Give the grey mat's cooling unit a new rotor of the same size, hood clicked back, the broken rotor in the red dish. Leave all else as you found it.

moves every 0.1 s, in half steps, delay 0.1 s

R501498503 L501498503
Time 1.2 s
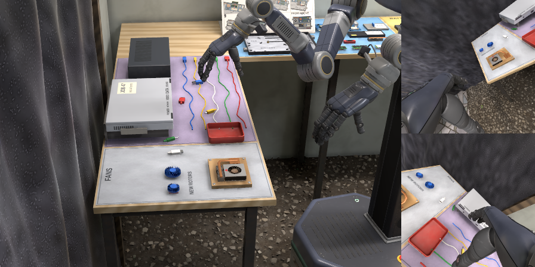C531 R516677627500600500403500476096t515488623i521606624m504606625r487607622l472604602e592680650 L584671533501600500597500524096t515512623i521394624m504394625r487393622l472396602e666672536

hold
Li501500500r500511501l500502501
Li502500500m501500500r500542494l502524507
Li502500500m502500500r502563467l506554496
Lr503550448l507561468
Lr502523457l505538455
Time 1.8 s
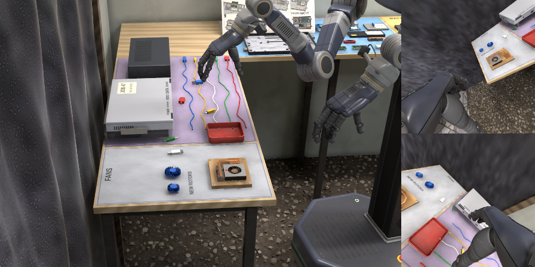C531 R516677627500600500403500476096t515488623i521606624m504606625r487607622l472604602e592680650 L584671533501600500597499524096t515512623i523395624m505394625r488438613l474424609e666672536

Ll501510466
Ll500499484
Lr500500498
Rm500498500 Lr500499496l501500496
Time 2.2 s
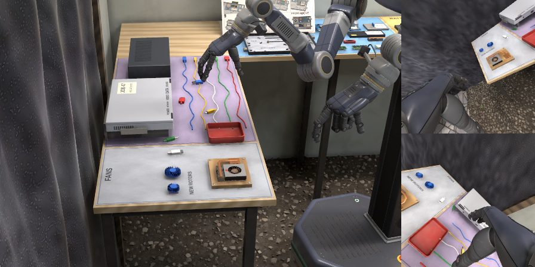C531 R516677627500600500403500476096t515488623i521606624m504606625r487607622l472604602e592680650 L584671533501600500597499524096t515512623i523394624m506394625r490461570l478461563e666672536

Ri498500500m500481499r500489501l500498501
Ri496500500m500456485r500458494l502476507 Lr500500498l500500499
Ri495500500m502445462r502437467l506446496 Lr500500499
Rm502459456r503450448l507439468
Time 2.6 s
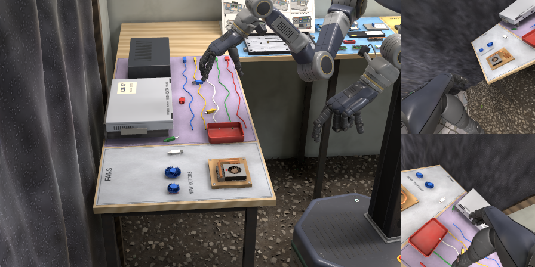C531 R516677627500600500403500476091t515488623i519605624m504583622r487590622l472597606e592680650 L584671533501600500597499524096t515512623i523394624m506394625r490460567l479461559e666672536

Ri498500500m502483469l505462455
Rl501489465
Rm500499494l500500486
Rm500500496r500500495l501500495
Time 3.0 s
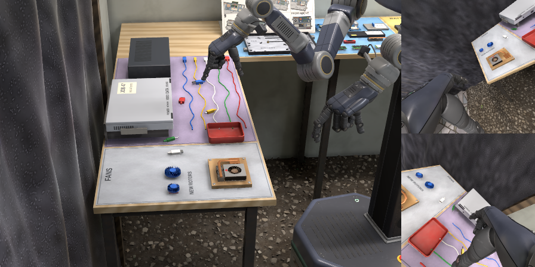C531 R516677627500600500403500476071t515488623i516605624m506544579r490540571l479538566e592680650 L584671533501600500597499524096t515512623i523394624m506394625r490460566l478461559e666672536

Rl501501496 B503502502
Rr500501497l500501497 B512508507
B523516513
B534524519
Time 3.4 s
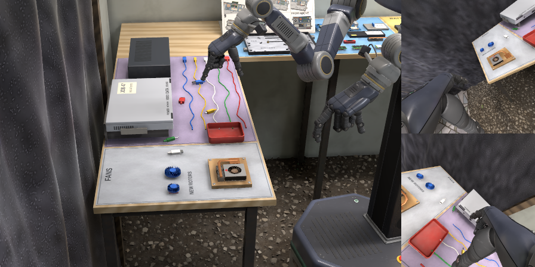C531 R515676625500600500403500475072t515488623i515605624m506544575r490540567l479539560e591680648 L584670531500600500597500525096t515512623i523394624m506394625r490460566l478461559e665672534

B542529523
B547533526
R502500501 B548534527
B547534527
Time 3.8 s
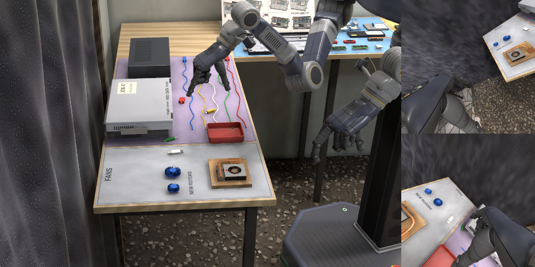C531 R503677597500600500405500468072t515488623i515605624m506544575r490540566l479539560e578680627 L578671509501600500595499532096t515512623i523394624m506394625r490460566l478461559e660672518

B544531526
B538527522
B529521517
B519513511
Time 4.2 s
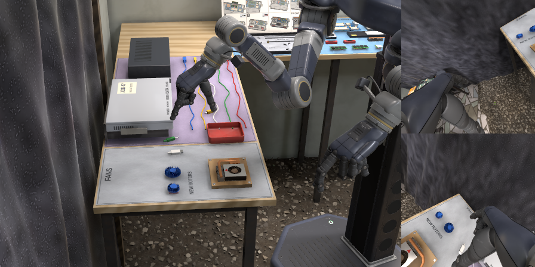C531 R494677566500600501408500461072t515488623i515606624m506544575r490540566l479539560e565680602 L575671484501600500592499539096t515512623i523394624m506394625r490460566l478461559e656672500

B508505505
hold
hold
hold
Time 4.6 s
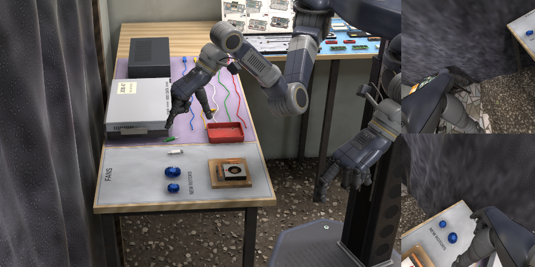C531 R492677559500600500409500459072t515488623i515606624m506544575r490540566l479539560e563680596 L575671478500600500591500541096t515512623i523394624m506394625r490460566l478461559e655671496

hold
hold
hold
hold
